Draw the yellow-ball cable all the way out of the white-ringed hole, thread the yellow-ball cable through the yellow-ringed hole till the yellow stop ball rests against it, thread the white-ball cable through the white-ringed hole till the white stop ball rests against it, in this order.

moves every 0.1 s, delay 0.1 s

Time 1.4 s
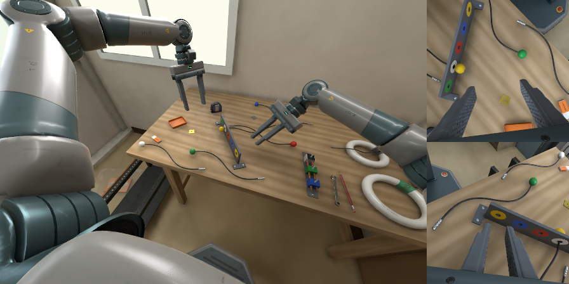C547 R544614356433573489462479590026e629568290 L483593390516597480424499435077e407517347

R485527495501511513500 L547533504495459492500e507521510
R491513497 L545534504496459491492e505518508
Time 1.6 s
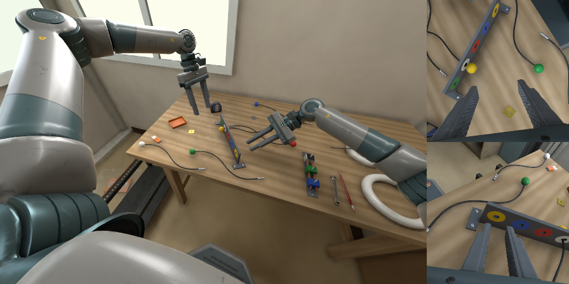C547 R540622356424565495472475593026e631578285 L491599391524595481441499419069e409521349

L539536504497460490500
L532538503498460489492e492522503
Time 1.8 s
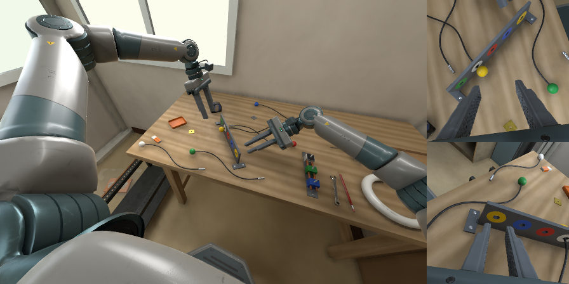C547 R539624356422563498476474594026e632583282 L498605392532594486462499408061e410523350

L525540503499460489500e487523501
L520540503500461490497e487526501
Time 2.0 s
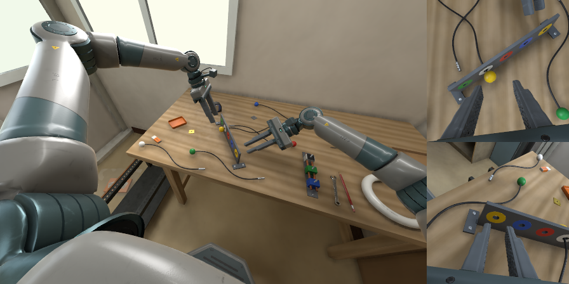C547 R539624356422562498477474594026e632583282 L503611393540591493484499401053e409526351

L515534502501467491500e490522501
L512525501502475493500e494521502
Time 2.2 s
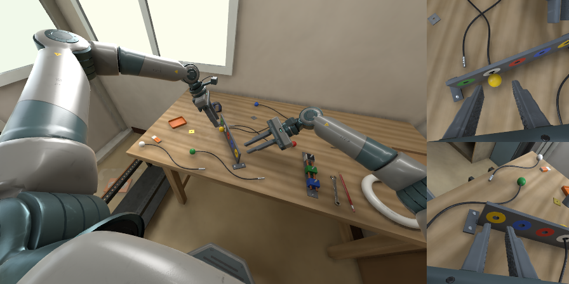C547 R539624356422562498477474594026e633583282 L507618394545589502506499400050e407530351

L507514500502485495500e494517501
L504506498501492497500e497511501
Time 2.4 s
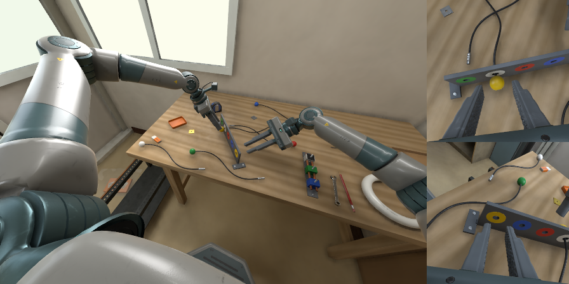C547 R539624355422562498477474594026e633583282 L508623394548587509520500402050e405533351

hold
hold
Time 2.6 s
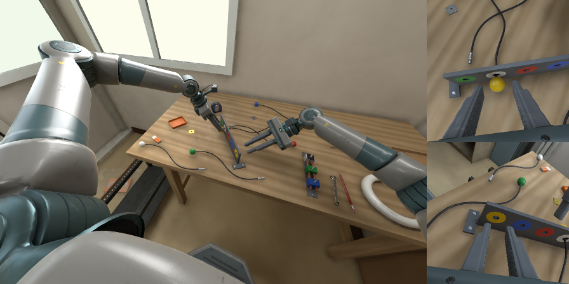C547 R539624356422562498477474594026e633583282 L509624394549587512524500403050e404535351

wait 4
R501499498
L501498499
hold
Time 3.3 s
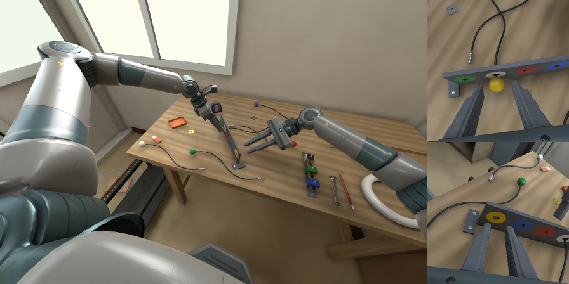C547 R539624355422562498477474594026e633583282 L509624394549586512524500403050e404536351

R500498498
hold
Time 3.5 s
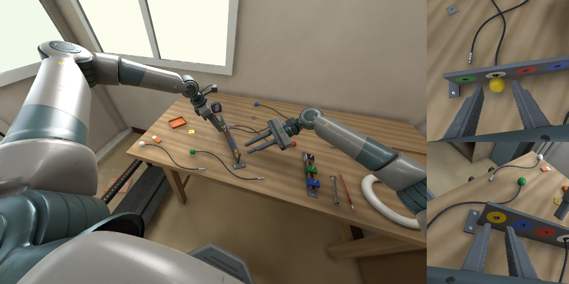C547 R539624355422562498477474594026e633583282 L509624394549586512524500403050e404536351

hold
hold
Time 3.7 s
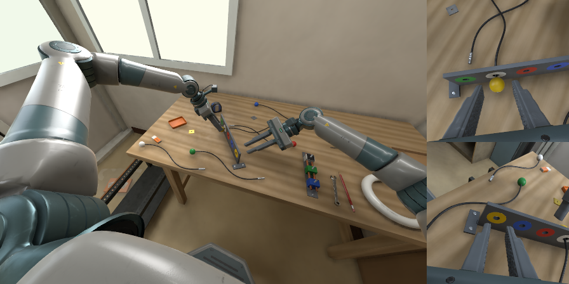C547 R539624355422562498477474594026e633583282 L509624394549586512524500403050e404536351

L502502499
L504506499500500500497
L507512501
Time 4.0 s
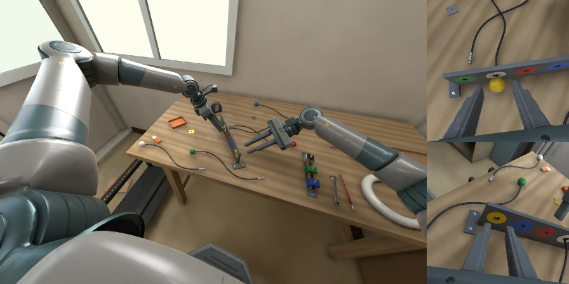C547 R539624355422562498477474594026e633583282 L509624394549586512524500403050e404536351

L509516502
L510516502
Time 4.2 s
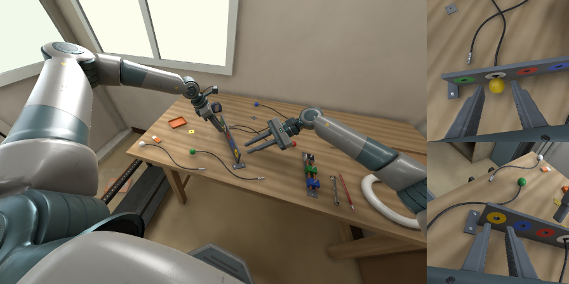C547 R539624355422562498477474594026e633583282 L510626394549586512524500403047e405537352

L507513501
L504507500
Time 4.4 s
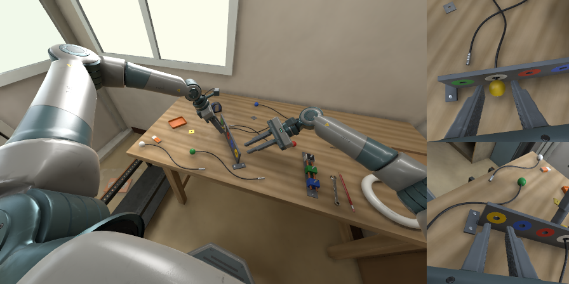C547 R539624355422562498477474594026e633583282 L512629395549586512524499403047e407538353

L502502499
hold
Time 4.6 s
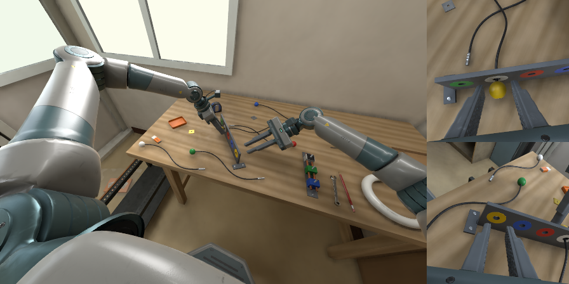C547 R539624355422562498477474594026e633583282 L512630395549586512524499403047e408539353

L501499499500500500460
L501499499500500500460
